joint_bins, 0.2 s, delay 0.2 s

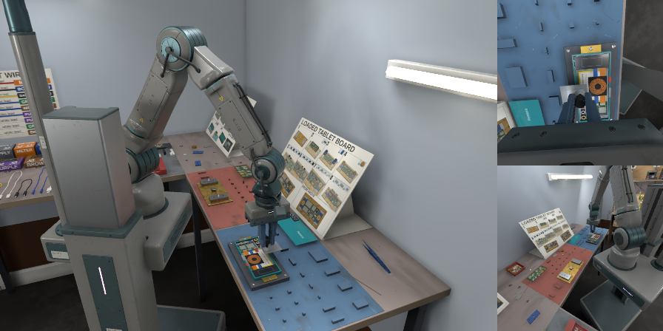R joints 105 26 -2 120 2 34 -137, -63 -409 70, 0 0 -100, -47 88 0, 17. Torso joints 489. Base. Camera -817 -456 636, 90 12 -41, 12 -99 0

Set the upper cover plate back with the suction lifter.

127 124 128 142 128 118 129 0 128 128 128 128
